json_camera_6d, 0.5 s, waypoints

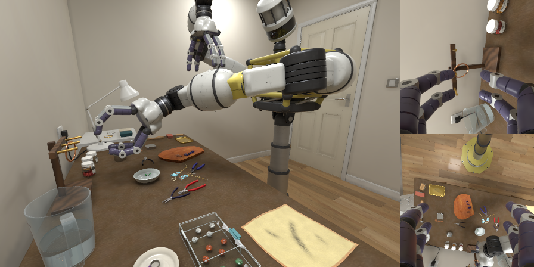R 25 -385 1043, 2 97 23, 60 17 -78, 202, tips 29 -117 235, 29 116 235, -29 116 235, -29 -116 235. L -359 25 697, -79 53 -31, 40 82 41, 63, tips 30 45 226, 29 -44 226, -29 -45 226, -29 44 226. Camera 381, -2 -97 -24
{"right": {"position": [0.025, -0.385, 1.043], "rotation": [0.797, -0.159, 0.583, 0.604, 0.171, -0.778], "gripper": 0.202, "thumb": [0.029, -0.117, 0.235], "index": [0.029, 0.116, 0.235], "middle": [-0.029, 0.116, 0.235], "ring": [-0.029, -0.116, 0.235]}, "left": {"position": [-0.359, 0.025, 0.697], "rotation": [-0.474, -0.199, 0.858, 0.397, 0.822, 0.409], "gripper": 0.063, "thumb": [0.030, 0.045, 0.226], "index": [0.029, -0.044, 0.226], "middle": [-0.029, -0.045, 0.226], "ring": [-0.029, 0.044, 0.226]}}

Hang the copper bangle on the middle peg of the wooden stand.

{"right": {"position": [0.025, -0.385, 1.043], "rotation": [0.796, -0.160, 0.583, 0.605, 0.174, -0.777], "gripper": 0.202, "thumb": [0.029, -0.117, 0.235], "index": [0.029, 0.116, 0.235], "middle": [-0.029, 0.116, 0.235], "ring": [-0.029, -0.116, 0.235]}, "left": {"position": [-0.329, 0.007, 0.709], "rotation": [-0.478, -0.195, 0.856, 0.404, 0.817, 0.412], "gripper": 0.063, "thumb": [0.030, 0.045, 0.226], "index": [0.029, -0.044, 0.226], "middle": [-0.029, -0.044, 0.226], "ring": [-0.029, 0.045, 0.226]}}
